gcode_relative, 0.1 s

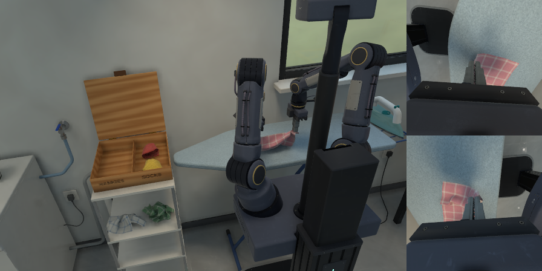R 400 -159 1002, 0 0 -100, -100 0 0, 2. L 400 49 983, 0 1 -100, 100 0 0, 2. Base. Camera -699 456 1745, 84 -13 -53, -19 -98 -7

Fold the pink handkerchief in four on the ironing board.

T1 G91 G1 X1.3 Y-0.4 Z1.0 A0.0 B0.0 C0.0 S0.0
T2 G91 G1 X1.3 Y0.5 Z1.3 A0.0 B0.0 C0.0 S3.6
